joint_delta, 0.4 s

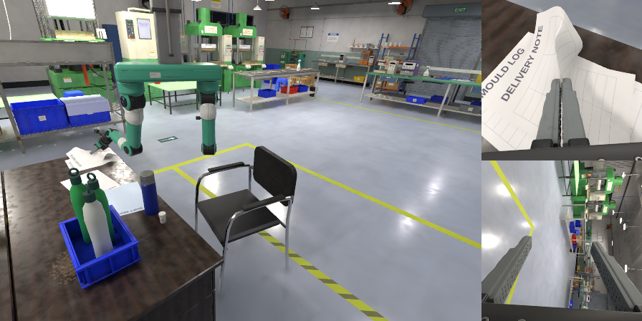R joints 16 -13 141 1 -51 97, 394 -307 941, 94 -25 -22, 17 -19 97, 80. L joints 31 9 96 157 60 29, 377 516 757, 43 64 -64, 83 -55 0, 2. Torso joints 180. Base. Camera -1415 154 1474, 84 -34 -43, -36 -93 4

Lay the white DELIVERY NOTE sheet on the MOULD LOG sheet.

L500497468491467516528 B500500500
